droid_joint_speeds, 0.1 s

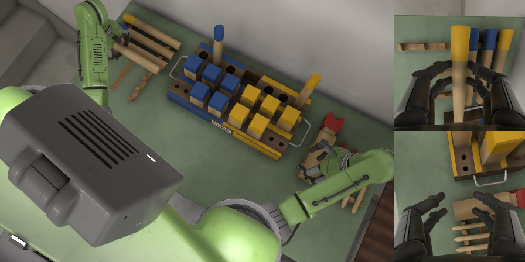R joints 34 -21 81 41 86 -150 45, 427 -316 121, 2 44 -90, 99 -16 -6, 52, tips 18 -34 146, 18 34 146, -18 34 146, -18 -34 146. L joints 32 -1 38 74 140 126 -79, 492 431 83, 20 3 -98, 98 -6 20, 23, tips 19 20 146, 18 -20 146, -18 -19 146, -18 20 146. Torso joints 725. Base. Camera 50 -157 1199, 26 17 -95, 50 -87 -2

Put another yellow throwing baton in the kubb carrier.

[0.00, -0.01, 0.01, 0.00, 0.00, 0.00, 0.00, 0.59, 0.000, 0.000, 0.000, 0.000, 0.000, 0.000, 0.000, 0.000, 0.000, 0.000, 0.000, 0.000, -0.56, -0.09, 0.15, 0.36, -0.30, -0.24, 0.25, 0.93, 0.000, 0.000, 0.000, 0.000, 0.000, 0.000, 0.000, 0.000, 0.000, 0.000, 0.000, 0.000, 0.000, 0.000, 0.000, 0.00]
